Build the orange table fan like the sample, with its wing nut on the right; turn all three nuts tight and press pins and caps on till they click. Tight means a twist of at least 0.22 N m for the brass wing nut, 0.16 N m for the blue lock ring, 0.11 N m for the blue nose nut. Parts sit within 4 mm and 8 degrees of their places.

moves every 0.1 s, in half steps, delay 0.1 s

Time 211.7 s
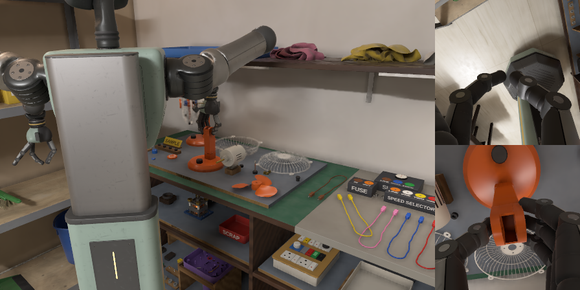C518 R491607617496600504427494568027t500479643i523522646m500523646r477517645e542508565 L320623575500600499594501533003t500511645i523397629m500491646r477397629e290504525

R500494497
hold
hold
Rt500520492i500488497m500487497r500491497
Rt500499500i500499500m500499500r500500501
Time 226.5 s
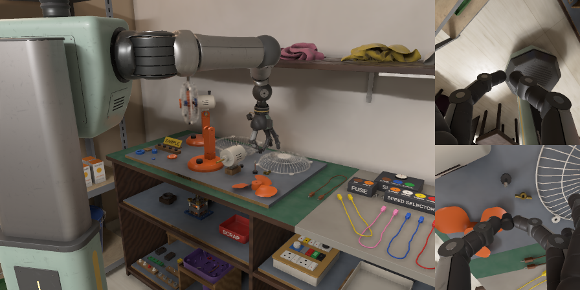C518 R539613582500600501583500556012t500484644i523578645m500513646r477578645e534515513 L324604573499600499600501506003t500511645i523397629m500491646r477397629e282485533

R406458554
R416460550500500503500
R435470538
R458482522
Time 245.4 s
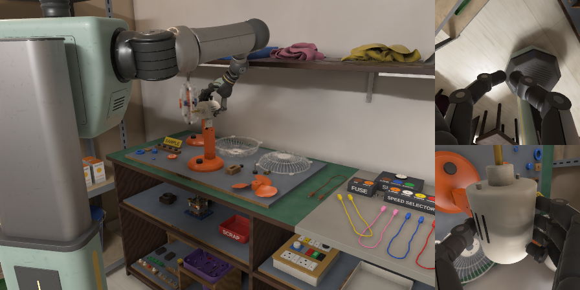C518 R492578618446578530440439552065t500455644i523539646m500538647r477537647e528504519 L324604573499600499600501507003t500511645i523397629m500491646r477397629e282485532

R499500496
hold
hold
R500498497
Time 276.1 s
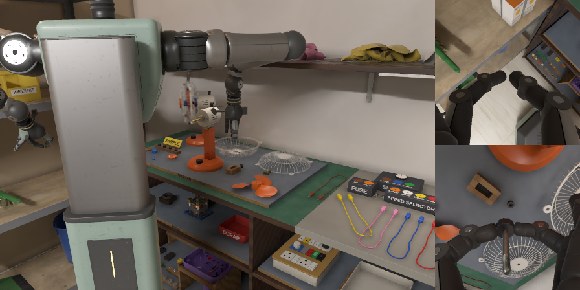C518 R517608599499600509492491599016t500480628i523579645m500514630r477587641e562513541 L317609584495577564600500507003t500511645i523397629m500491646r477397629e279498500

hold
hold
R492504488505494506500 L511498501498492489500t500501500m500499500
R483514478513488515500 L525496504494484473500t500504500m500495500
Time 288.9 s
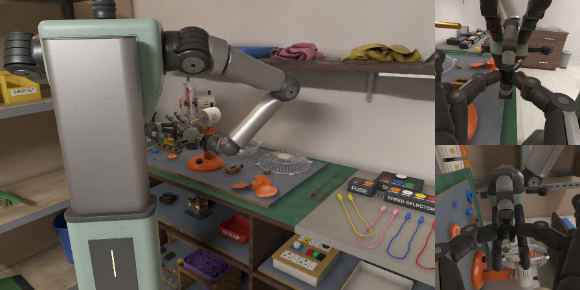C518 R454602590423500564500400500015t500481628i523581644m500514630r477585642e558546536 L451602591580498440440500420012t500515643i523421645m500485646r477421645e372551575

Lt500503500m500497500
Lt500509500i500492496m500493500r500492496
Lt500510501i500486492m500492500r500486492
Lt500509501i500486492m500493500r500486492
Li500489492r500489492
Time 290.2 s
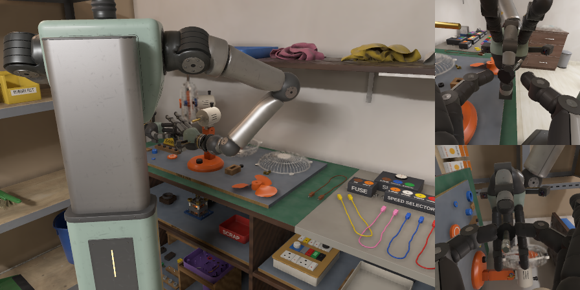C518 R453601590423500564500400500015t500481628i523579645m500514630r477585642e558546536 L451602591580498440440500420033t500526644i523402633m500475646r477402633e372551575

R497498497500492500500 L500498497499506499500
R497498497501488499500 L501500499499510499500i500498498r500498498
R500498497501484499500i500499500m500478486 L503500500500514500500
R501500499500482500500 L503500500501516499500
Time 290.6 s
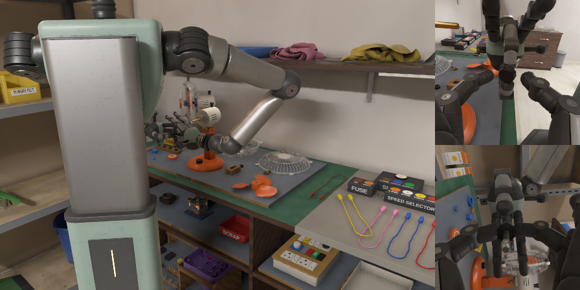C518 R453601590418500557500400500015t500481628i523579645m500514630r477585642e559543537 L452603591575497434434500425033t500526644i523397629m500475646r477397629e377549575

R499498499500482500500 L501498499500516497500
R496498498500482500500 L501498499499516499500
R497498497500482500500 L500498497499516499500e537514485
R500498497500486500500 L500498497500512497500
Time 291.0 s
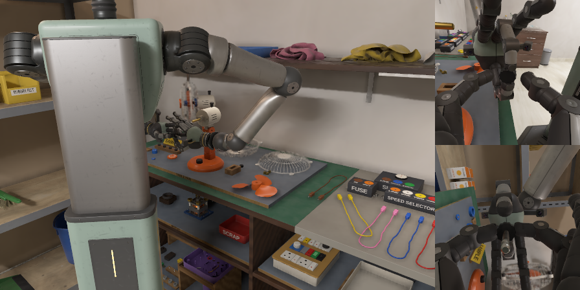C518 R453601589411500545500400500015t500481628i523578645m500514630r477586642e559541537 L452603591566495425425500434033t500526644i523397629m500475646r477397629e385550573

R499498499499490499500 L500500497501508499500
L499498496500504500500
hold
hold
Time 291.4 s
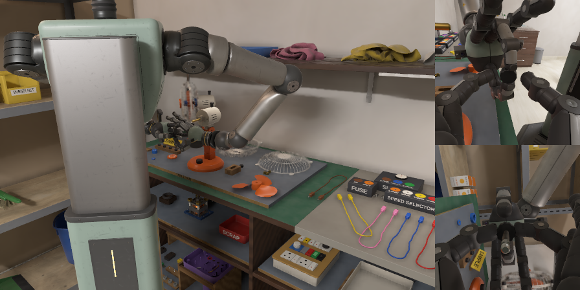C518 R453602589409500541500400501015t500481628i523578645m500514630r477586642e559540538 L452603591563495422422500437033t500526644i523397629m500475646r477397629e388552572

R499498499
hold
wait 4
L497496494e488498505
L498496491e483496508
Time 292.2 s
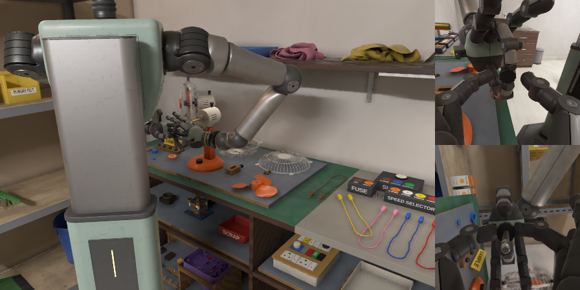C518 R453602589409500541500400501015t500481628i523578645m500514630r477586642e559540538 L452603591563495423422500437033t500526644i523397629m500475646r477397629e388552572

L500496492e486496505
L500496492e493498501
Le497502500
hold
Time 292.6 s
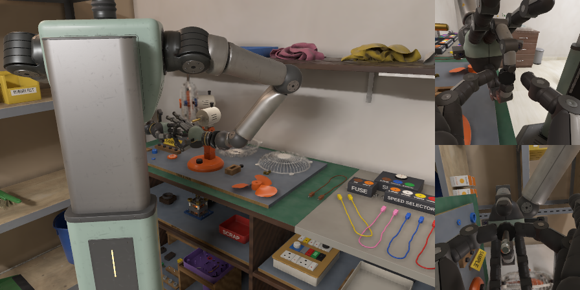C518 R453601589409500541500400501015t500481628i523578645m500514630r477586642e559540538 L453603590563495423422500437033t500526644i523397629m500475646r477397629e384551573

hold
Lt500499500m500501500
Lt500496500m500505500
Lt500492500m500508500
Lt500489500m500511500
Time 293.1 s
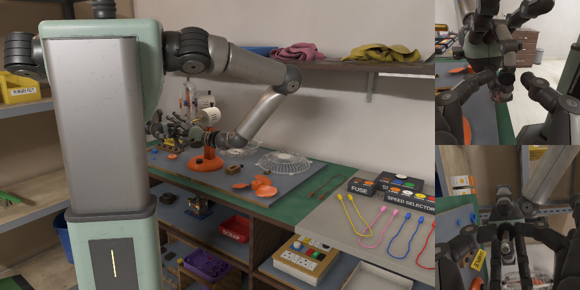C518 R453602589409500541500400501015t500481628i523578645m500514630r477586642e559540538 L453603590563495423422500437031t500525644i523397629m500476646r477397629e384551573

Lt500494500m500505500
Lt500496499i500502502m500508497r500502502
Lt500489495i500506505m500520490r500506505
Lt500481491m500531483
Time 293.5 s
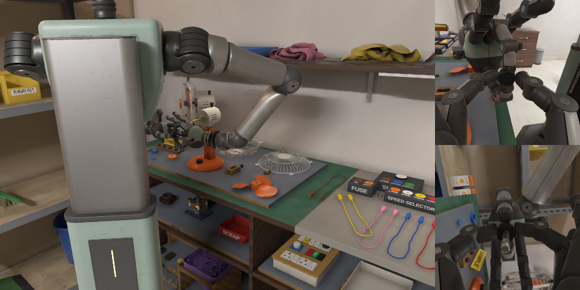C518 R453602589409500541500400501015t500481628i523578645m500514630r477586642e559540538 L453603590563495423422500437019t500518645i523397629m500482647r477397629e384551573

Lt500481490i500506505m500531483r500506505
Lt500479490i500506505m500532483r500506505
Lt500480491i500506505r500506505
L497498497i500507505r500507505
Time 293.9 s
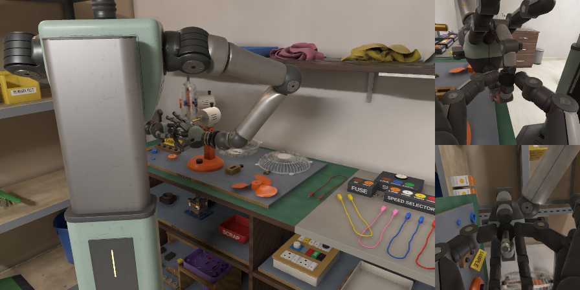C518 R453601589409500541500400501015t500481628i523578645m500514630r477586642e559540538 L453603590563495423422500437015t500517644i523404635m500484645r477404635e384551573

hold
Rt500508497m500483490r500502499
Rt500503499m500494497r500501500 Li500503502r500503502
Rt500500499m500500501 Li500504502r500504502
Rt500500499m500501500r500499500
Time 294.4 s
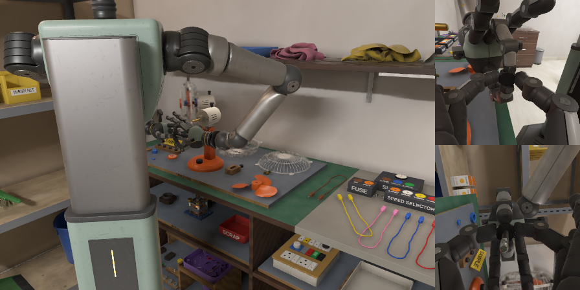C518 R453602589409500541500400501016t500480628i523578645m500514631r477587641e559540538 L453603590563495423422500437015t500517644i523412640m500484645r477412640e384551573

Rt500500499
Rt500499499m500500499 Li500503502r500503502
Rt500497499i500502499m500503499r500504498 Li500504502r500504502
Rt500493501i500509495m500509499r500506496
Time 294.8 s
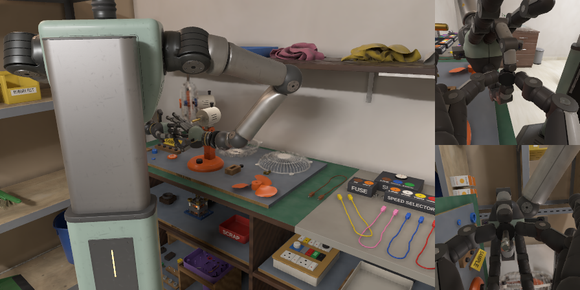C518 R453602589409500541500400501020t500478628i523578645m500516631r477582644e559540538 L453603590563495423422500437015t500517644i523416642m500484645r477416642e384551573

Rt500489501i500514492m500513499r500512493
Rt500492501i500514492m500510500r500516489
Rt500497501i500516490m500505501r500514490 Li500502501r500502501
Ri500512492r500508494
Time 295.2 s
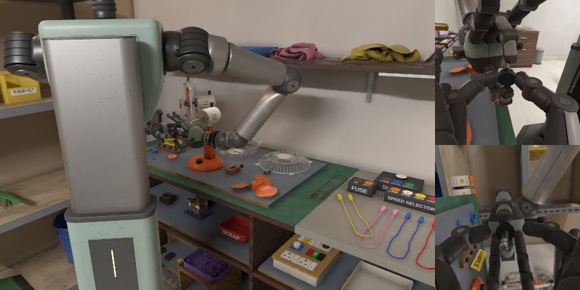C518 R453601589409500541500400501039t500470628i523591638m500527630r477592638e559540538 L453603590563495423422500437015t500517644i523419644m500484645r477419644e384551573

Ri500508493r500504497
Rt500501500i500504497r500504497
hold
Rr500504496
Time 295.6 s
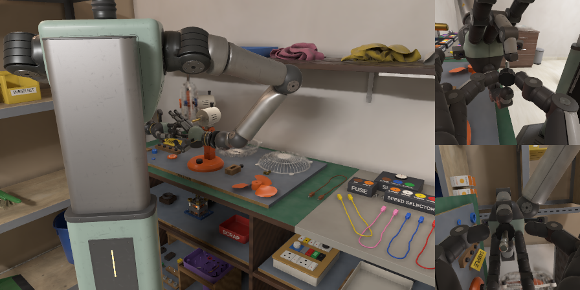C518 R453601589409500541500400501039t500471629i523601630m500527631r477597634e559540538 L453603590563495423422500437015t500517644i523421645m500484645r477421645e384551573

Rr500504496
hold
Rr500507494
R500498497 L493496495503500500500
R507498493r500504496 L473496492508500503500e454476521
R518498487r500502498 L448494488520498507500e411452533
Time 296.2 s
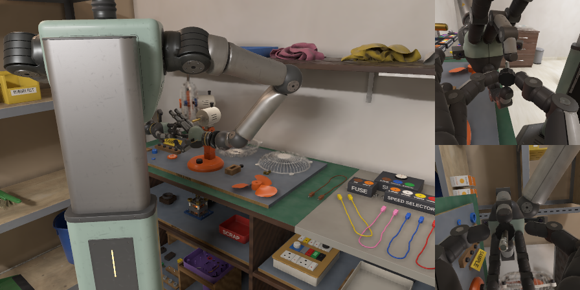C518 R454601589409500541500400501039t500471629i523602629m500527631r477602630e560539537 L452603590563496422422501437015t500517644i523421645m500484645r477421645e380549575

R536498478 L417490484531498510500e374430534
R554498473 L393488478538500512500
R551498473500500494500 L384486476543502515500
R534496477498500489500t500502500m500498499 L381486473545504516500
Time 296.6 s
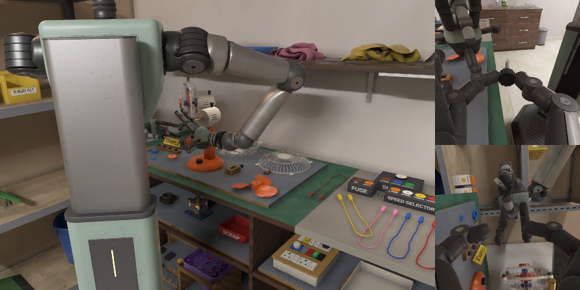C518 R461601586409500542500400501039t500471629i523602629m500527631r477603629e562536533 L437602587564515424423508437015t500517644i523421645m500484645r477421645e358537580

R492490497495500480500 L381486473545506516500
R450488513491500470500t500504499i500499501m500494498r500498502 L381488473543506518500
R421488523489498461500t500501500i500500499m500499500r500499500 L382488478542506516500e404410463
R408488527488498457500t500503500i500500499m500498500 L381490476543508518500e414410454
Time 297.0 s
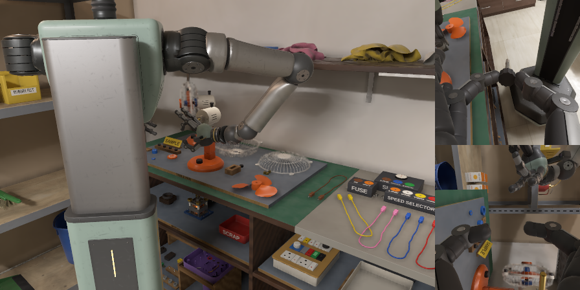C518 R458600585411519541482402506033t500473628i523602630m500524630r477603629e565529529 L409600582557549434419520445015t500517644i523421645m500484645r477421645e324514574

R405486527488496457500t500504499i500498501m500493498r500498502 L382488475542510519500
R405486527488496457500t500500501i500501499m500500501r500502499e462500592 L384488474542510519500
R414492530488496457500t500499500m500499500e445492615 L387488474540510520500e425458430
R419498536488496457500t500500501i500501500m500503502e425482631 L384490474540512520500e421482420
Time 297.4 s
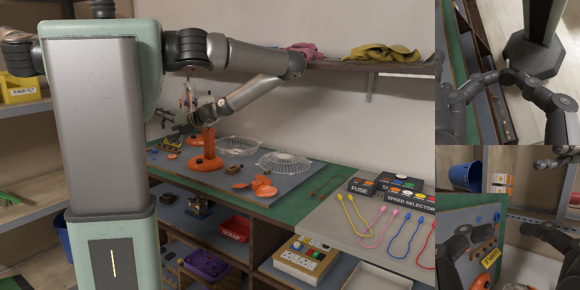C518 R438599592420549535452413513028t500475629i523601629m500521630r477602629e558528547 L384598577546574451413525457015t500517644i523421645m500484645r477421645e306500560

R433510542488498457500e409474632 L384492474539514522500e426492416
R447522549488496457500t500501500 L387492474537514523500e430500412
R465538556486496456500 L388498472537514523500
R476546563486496456500 L388504469537514526500
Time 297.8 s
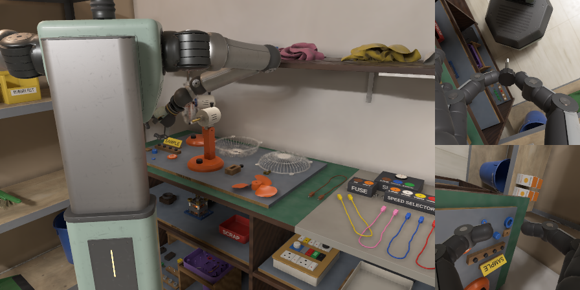C518 R426603602439574528428433518030t500475629i523603629m500523631r477603629e537522573 L359597572529591472406521472015t500517644i523421645m500484645r477421645e290500540

R483556564486496456500 L391512470536514527500
R487558566486494458500 L395520468536514527500
R488560567485494460500i500500499 L397526464533514527500
R489558565485494460500e356496545 L403530462529512525500
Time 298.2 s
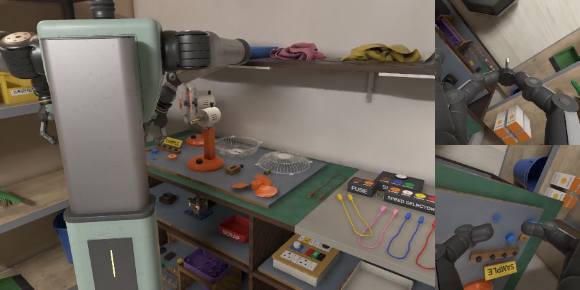C518 R423616617464592517410461521030t500475629i523602630m500523631r477603629e511519588 L335601567510599496401509486015t500517644i523421645m500484645r477421645e280507516

R489556562485494460500i500501499e347502531 L425530460518508516500
R487552560488494463500e338504518 L448528458508504509500
R491546552489496470500 L470518468
R494534544491498476500 L489508485
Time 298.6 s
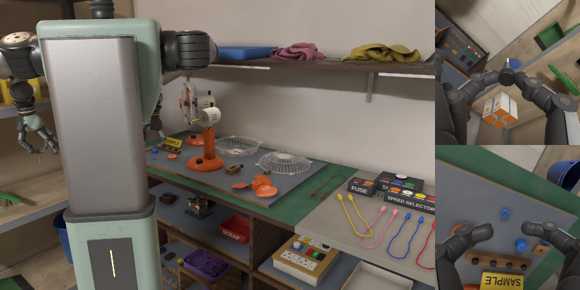C518 R421627628488599506403487519030t500475629i523603629m500523631r477603629e486519593 L321607560500600508400501492015t500517644i523421645m500484645r477421645e278515500

R499522525495498486500 L502500496
hold
R504500502501500499500
hold
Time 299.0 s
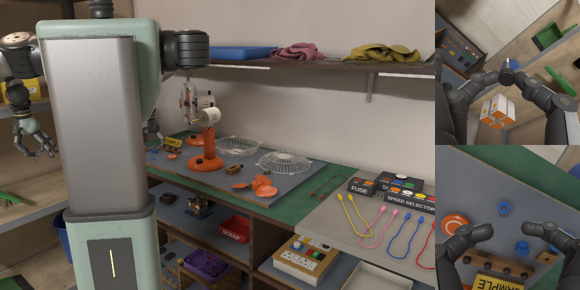C518 R420632635500600501402500518030t500475629i523603629m500523631r477603629e469523591 L319608558500600508400500492015t500517644i523421645m500484645r477421645e278516497

hold
hold
hold
R504498499 L503498500
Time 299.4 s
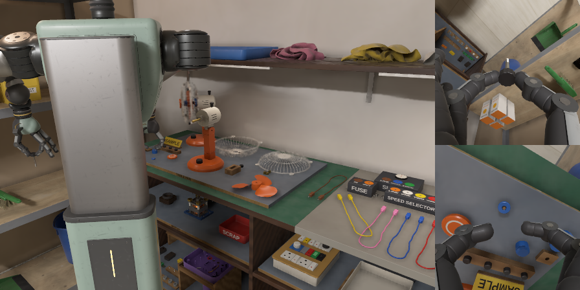C518 R420632635500600501402500518030t500475629i523603629m500523631r477603629e468523591 L319608558500600508400500492015t500517644i523421645m500484645r477421645e278516497

R507498499 L504498502
L504498502t500480490i500501500m500531484r500501500
hold
hold
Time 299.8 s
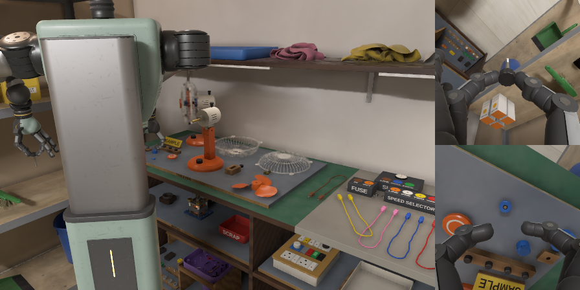C518 R420632635500600501402500518030t500475629i523603629m500523631r477603629e469523591 L320608558500600508400500492015t500517644i523421645m500484645r477421645e278516498

R502510496
R503524494
R504538496
R503546497
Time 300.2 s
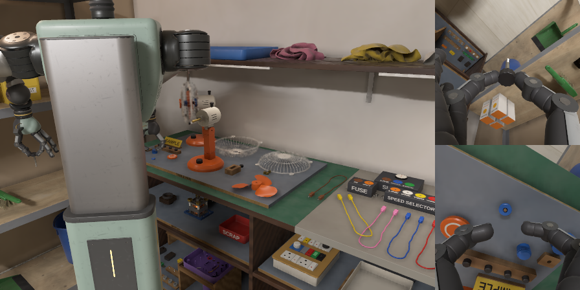C518 R420635635500600501402500518030t500475629i523603629m500523631r477603629e468525591 L320608558500600508400500492015t500516643i523422645m500484646r477422645e278516498

R502542496499500499500
R502530496
R503518497
R503510497
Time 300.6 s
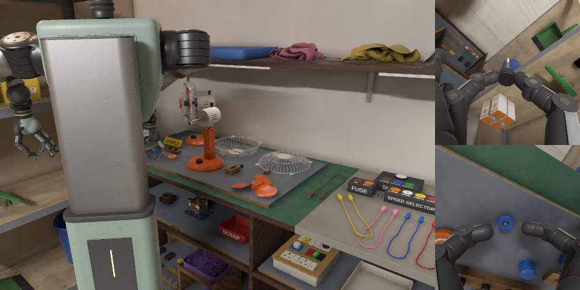C518 R420644635501600500402501518030t500475629i523603629m500523631r477603629e464532589 L319608559500600508400500492015t500516643i523422645m500484646r477422645e278515498

R503502500501500501500
R503500497
R503498497
Rt500502500m500498500
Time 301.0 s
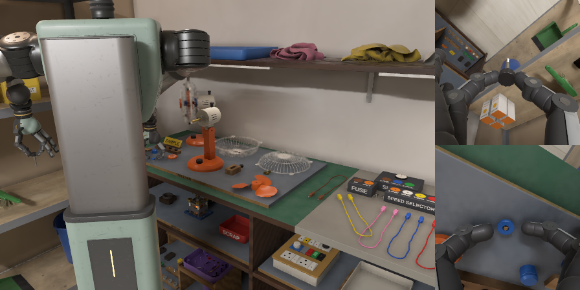C518 R421645635501600501402501518030t500475629i523603629m500523631r477603629e464533589 L320608559500600508400500492015t500516643i523422645m500484646r477422645e278515498

Rt500505500m500495500
hold
Rt500504500m500495500
Rt500503500m500495500
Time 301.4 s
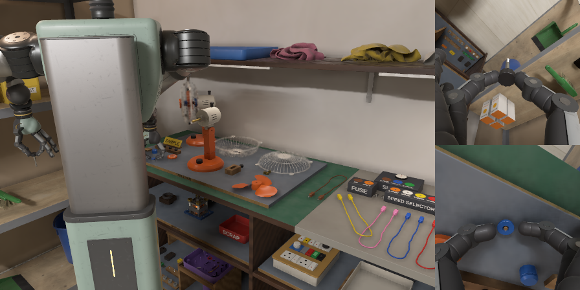C518 R420645635501600501402501518022t500479629i523603629m500518631r477603629e464533589 L320608559500600508400500492015t500516643i523422645m500484646r477422645e278515498

Rt500503500m500495500
Rt500503500m500495500
Rt500504500m500495500
Rt500501500m500498500
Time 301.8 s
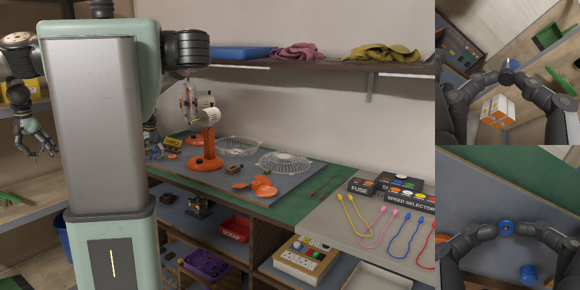C518 R420645635501600501402501518015t500481629i523603629m500514631r477603629e464533589 L320608559500600508400500492015t500516643i523422645m500484646r477422645e278515498

Rt500501499i500498502m500497498r500499501
Ri500495504r500496503
Rt500502498i500494505m500495497r500495504
Rm500496499r500495504
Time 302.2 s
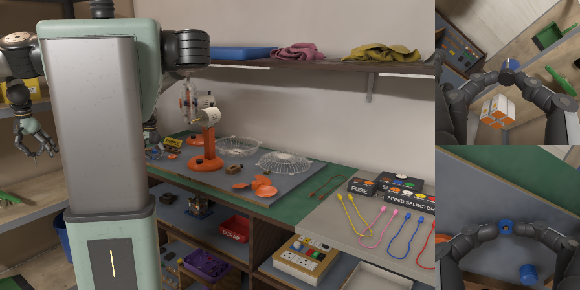C518 R420645635501600501402501518013t500482629i523599632m500513630r477599632e464533589 L320608559500600508400500492015t500516643i523422645m500484646r477422645e278515498

Ri500494504r500494505
Ri500494504r500494505
L506498500
R503496497i500497502r500498501 L514498512
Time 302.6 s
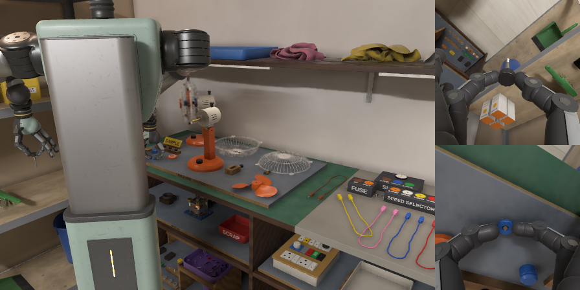C518 R420645635501600501402500518013t500482629i523593636m500512631r477596635e464532589 L320608559500600508400500492015t500516643i523422645m500484646r477422645e278515498

R503490497 L527498527e500484554
R503482500 L545498549e507476588
R503474500i500499501r500497502 L559498568e519472618
R503466497 L567496577501500499500e531468626
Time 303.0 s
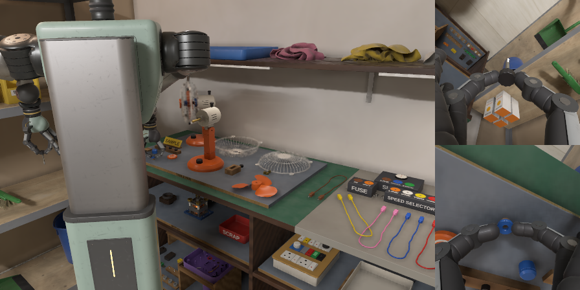C518 R420642635501600501402500518012t500482629i523591637m500512631r477594636e465531589 L326609566499600508400500492015t500516643i523422645m500484646r477422645e279512509

R504462496 L570498577
R510454488500498500500 L565498574
R518442475500494500500 L563498569
R540436455503488500500e583456514 L551496556
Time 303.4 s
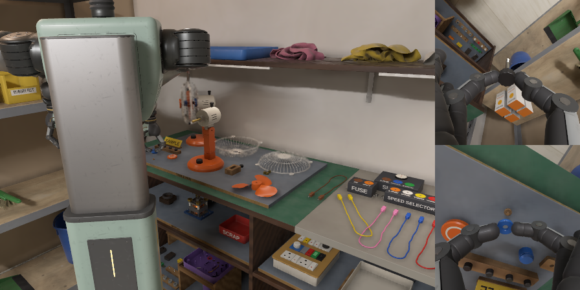C518 R422632633501600501401501516012t500482629i523591638m500512631r477591638e472522592 L342609585500600508400501492015t500516643i523422645m500484646r477422645e289506539

R560438435506482500500e609456509 L537496537e530492548
R570442422507480499500 L518496516
R572446418506482500500 L506496503
R573456414503488500500
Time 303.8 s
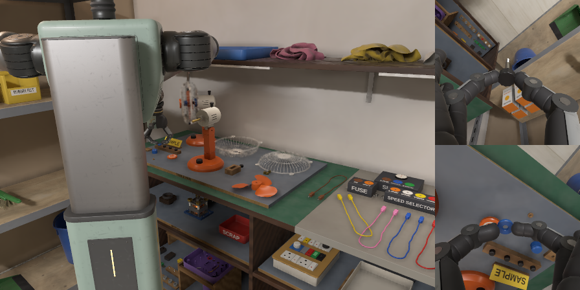C518 R436620617500600506400500503012t500482629i523591638m500512631r477591638e496513592 L347608591500600508400501492015t500516643i523422645m500484646r477422645e293505545

R575462416500492500500 L500498497
R577468416499496499500e583472475
R579470417e579474471
R579472414e579482465
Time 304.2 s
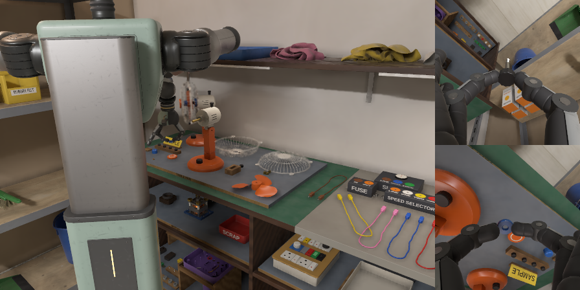C518 R449613602500600507400500499012t500482629i523591638m500512631r477591638e511508588 L346608591500600508400501492015t500516643i523422645m500484646r477422645e293505545

R577472416e582484460
R581474423500498500500e579486453
R587480429
R597490446501494499500
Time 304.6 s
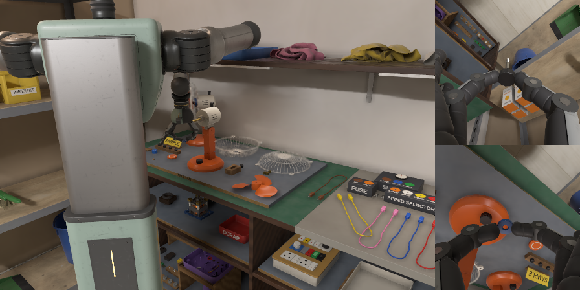C518 R469607583499600507400499499012t500482629i523591638m500512631r477591638e535504575 L346608590500600508400501492015t500516643i523422645m500484646r477422645e293505545

R604498462501492499500
R588502474501492499500
R564504484501494499500
R531502493
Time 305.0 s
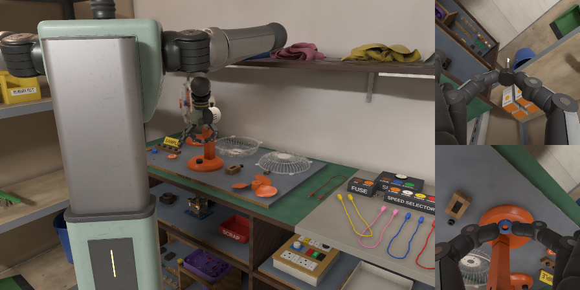C518 R486607577499600509400500493012t500482629i523591638m500512631r477591638e550506560 L347608590500600508400501492015t500516643i523422645m500484646r477422645e293505545

R510500499
hold
hold
hold
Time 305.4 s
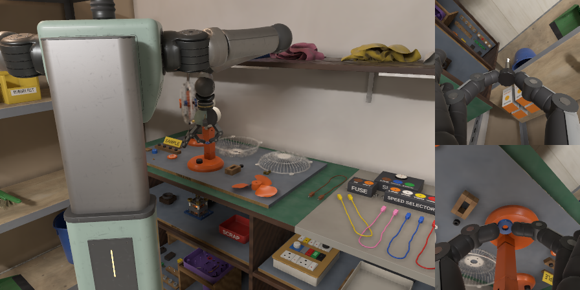C518 R488607577500600509400500493012t500482629i523591638m500512631r477591638e554507556 L346609591500600508400501492015t500516643i523422645m500484646r477422645e293505546

hold
R499498496
L499498496
hold
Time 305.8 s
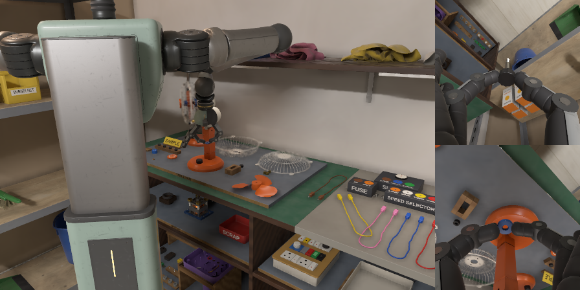C518 R488607576500600509400500493012t500482629i523591638m500512631r477591638e554507556 L347608590500600508400501492015t500516643i523422645m500484646r477422645e293505546

hold
hold
B501500497
B503501487
B506502472
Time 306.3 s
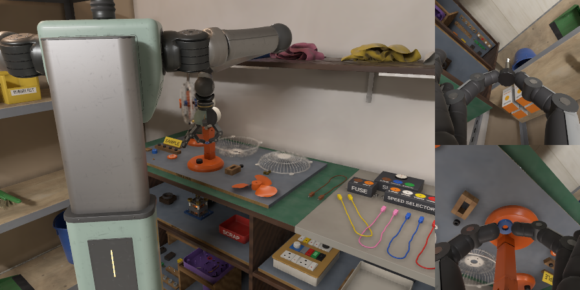C518 R488607576500600509400500493012t500482629i523591638m500512631r477591638e554507556 L347608590500600508400501492015t500516643i523422645m500484646r477422645e293505546

B508504457
B511505446
B513505437
B515505430
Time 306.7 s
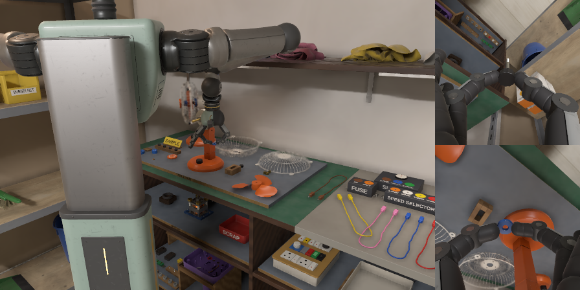C518 R497607571501600509400500505012t500482629i523591638m500512631r477591638e559507544 L358608602501600508400501504015t500516643i523422645m500484646r477422645e300505564

B515505426
B515505427
Rt500502500m500496498 B514505431
B512505438
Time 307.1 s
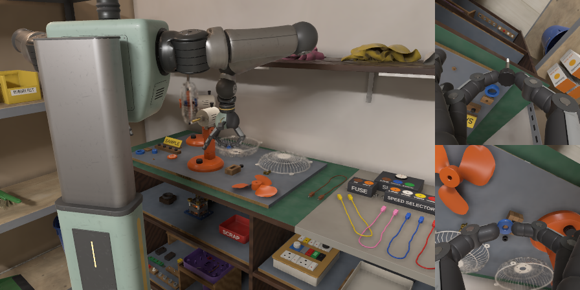C518 R513607559503600508404500529012t500482629i523591638m500512631r477591638e568507514 L386608622503600507404501528015t500516643i523422645m500484646r477422645e323505602

B510504447
R497498497 B508503459
B506502472
B503501487
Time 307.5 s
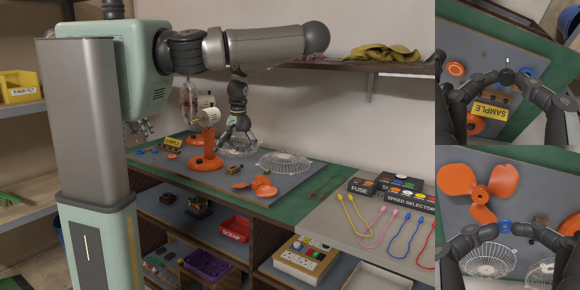C518 R521607550504600508409500541012t500482630i523591638m500511631r477591638e569507501 L403608630504600507409501541015t500516643i523422645m500484646r477422645e335505616

hold
hold
hold
hold
